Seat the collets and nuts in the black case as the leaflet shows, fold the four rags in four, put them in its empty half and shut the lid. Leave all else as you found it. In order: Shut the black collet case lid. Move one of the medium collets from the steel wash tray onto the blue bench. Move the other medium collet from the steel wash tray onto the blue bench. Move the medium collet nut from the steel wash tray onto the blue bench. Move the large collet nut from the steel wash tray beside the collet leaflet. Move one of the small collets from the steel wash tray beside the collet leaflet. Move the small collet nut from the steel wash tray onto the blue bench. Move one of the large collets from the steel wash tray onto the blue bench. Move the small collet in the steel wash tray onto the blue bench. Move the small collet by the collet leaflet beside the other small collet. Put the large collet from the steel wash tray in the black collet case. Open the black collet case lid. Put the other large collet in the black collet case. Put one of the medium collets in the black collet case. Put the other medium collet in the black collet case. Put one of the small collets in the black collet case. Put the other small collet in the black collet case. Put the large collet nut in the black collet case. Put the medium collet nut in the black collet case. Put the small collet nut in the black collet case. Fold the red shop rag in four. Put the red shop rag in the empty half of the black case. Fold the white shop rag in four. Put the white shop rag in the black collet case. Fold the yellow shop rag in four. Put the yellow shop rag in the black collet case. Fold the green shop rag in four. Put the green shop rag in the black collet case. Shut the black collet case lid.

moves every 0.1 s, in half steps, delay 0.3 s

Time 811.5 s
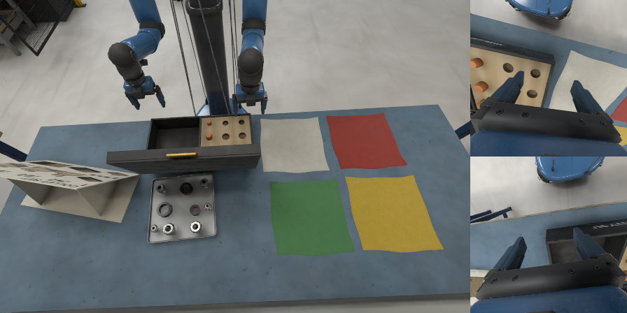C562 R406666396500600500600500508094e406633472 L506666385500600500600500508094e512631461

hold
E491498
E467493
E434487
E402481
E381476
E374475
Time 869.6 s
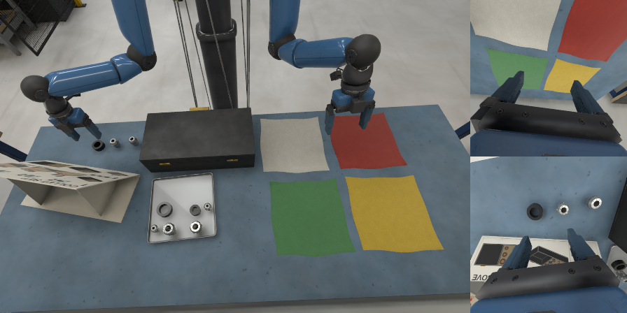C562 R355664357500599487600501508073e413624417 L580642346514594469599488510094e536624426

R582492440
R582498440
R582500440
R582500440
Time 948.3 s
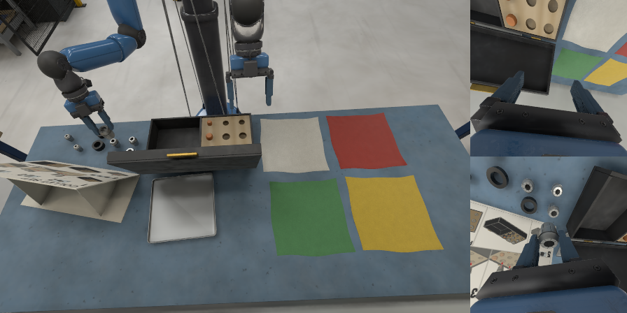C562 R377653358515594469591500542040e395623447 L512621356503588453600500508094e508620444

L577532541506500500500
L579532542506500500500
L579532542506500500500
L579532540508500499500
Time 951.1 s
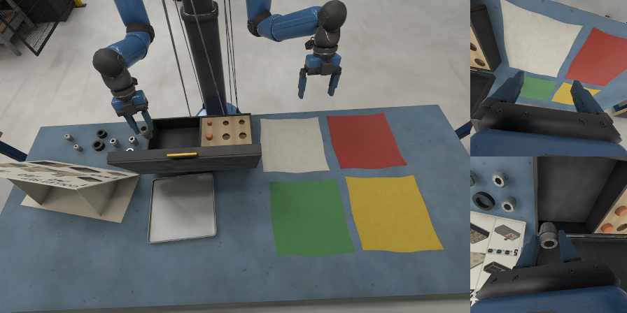C562 R421653356510594467596500529040e403624451 L563643383503594466600500508094e518623459

R592500497500508500500
R592502495498508500500
R592502493498506498500
R592504493500506498500
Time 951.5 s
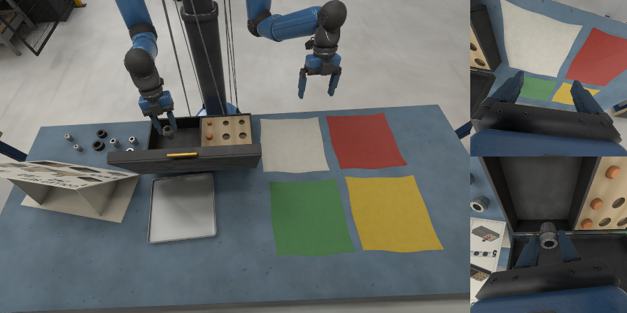C562 R439653356508594467597500524040e408623446 L563643383503594466600500508094e518623459

R592506493500506500500
R592508491500506500500
R592508491500506498500
R591508489500506498500
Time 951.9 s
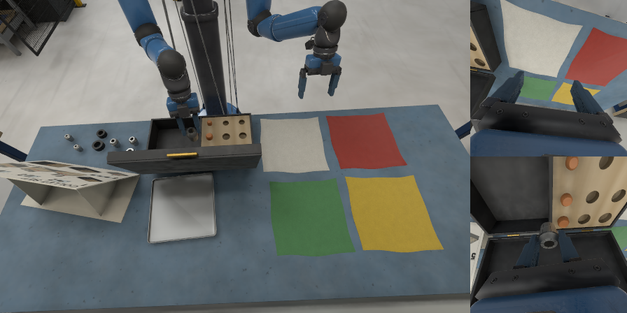C562 R460655354506594466598500518040e416621440 L563643383503594466600500508094e518623459

R587508490500506500500
R580506492500506500500
R574506493500506498500
R564504493
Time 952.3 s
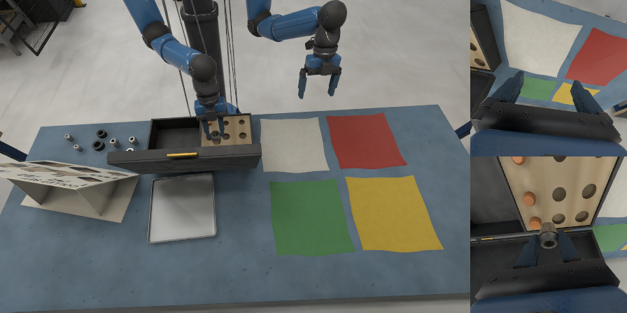C562 R480658352504594466599500513040e427616432 L563643383503594466600500508094e518623459

R552502494500504500500
R540502495
R532502498
R516500499
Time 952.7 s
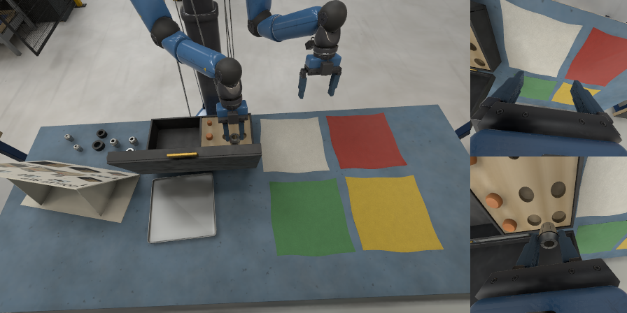C562 R495659350503594466600500509040e437609427 L564643383503594466600500508094e518623459

hold
hold
R498498502
R500500502500502500500
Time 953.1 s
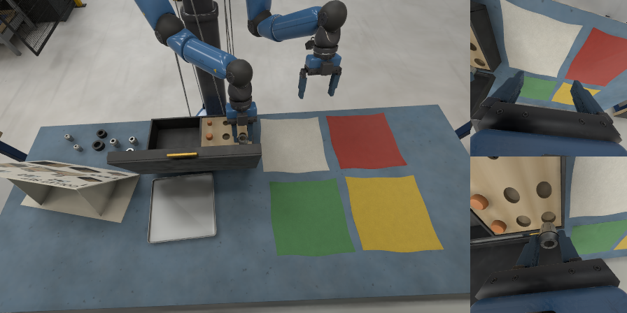C562 R499660349503594466600500509040e440607425 L564643383503594466600500508094e518623459

R502508500
R502516498
R502520500
R502520500
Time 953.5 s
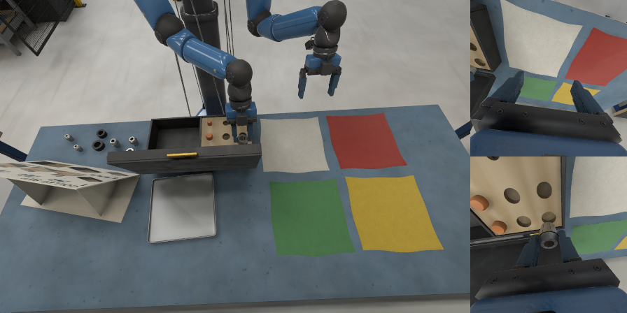C562 R499661349503594466600500508040e440607425 L563643383503594466600500508094e518623459

R502520500
R500520500
R500520500
R502520500
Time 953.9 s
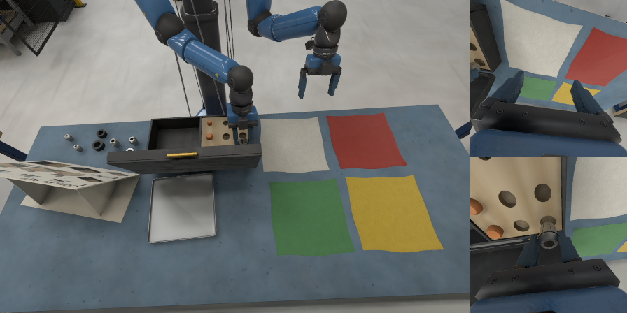C562 R500667349503594466600500508040e441606424 L563643383503594466600500508094e518623459

R500520500
R500518500
R500516500
R500512500
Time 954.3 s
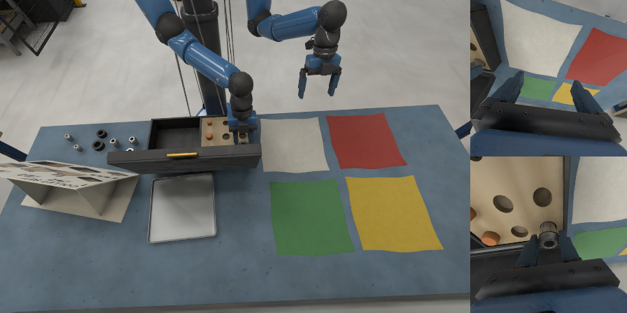C562 R500671349503594466600500508040e441606424 L563643383503594466600500508094e518623459

R498506500
hold
R498506500500500500500
hold
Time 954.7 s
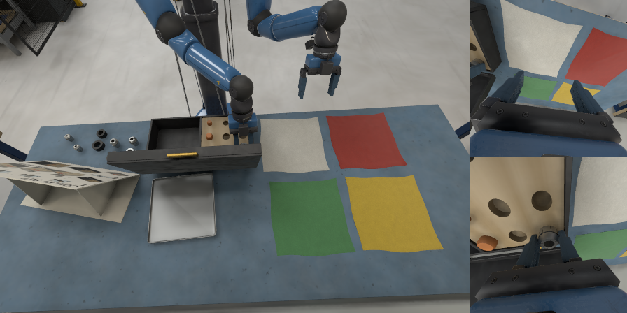C562 R500673349503594466600500508040e442605424 L563643383503594466600500508094e518623459

hold
R498500500
R498492500
hold
hold
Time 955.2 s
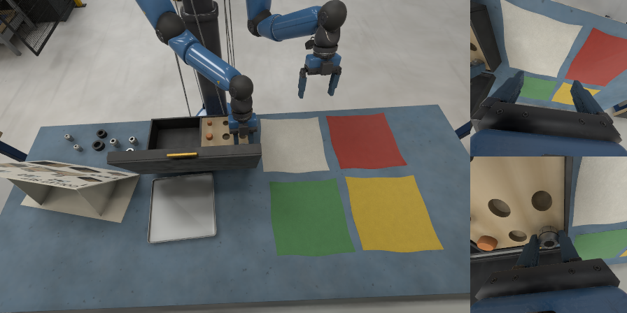C562 R500673349503594465600500508040e442606424 L563643383503594466600500508094e518623459

hold
hold
hold
R500496500
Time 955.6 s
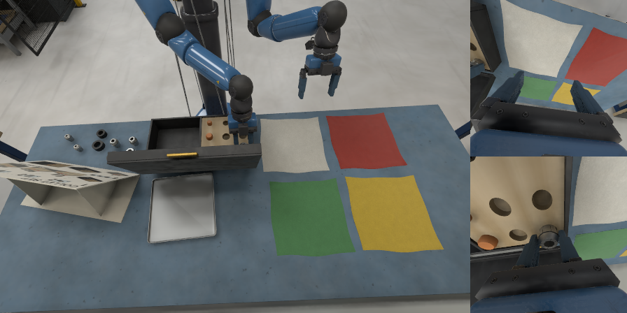C562 R500673349503594466600500508040e441606424 L564643383503594466600500508094e518623459

R502496498
hold
hold
hold
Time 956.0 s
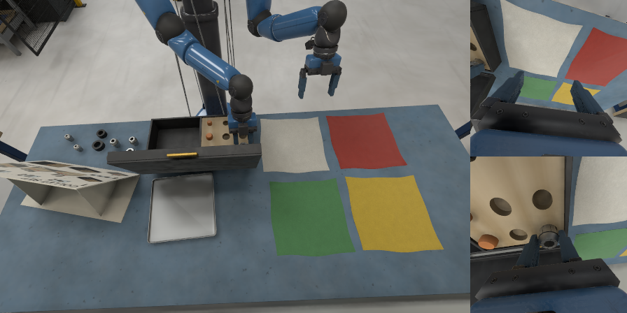C562 R500672349503594466600500508040e442606424 L563643383503594466600500508094e518623459

R500506502
R500514502
R500512500
R498514500
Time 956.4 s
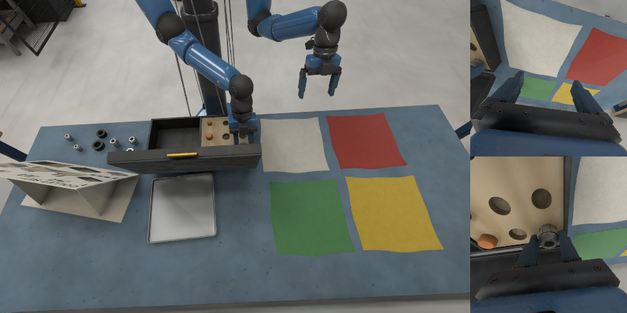C562 R500673349503594466600500508040e442605424 L563643383503594466600500508094e518623459

R498514498
hold
hold
R498506498
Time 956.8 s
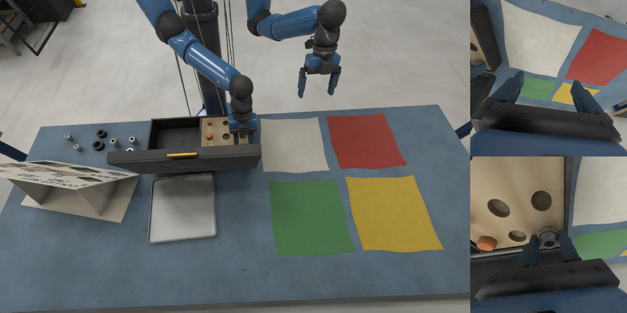C562 R500673349503594465600500508040e442605424 L563643383503594466600500508094e518623459

R498502498502500500511
R498500498
hold
hold
R500500502
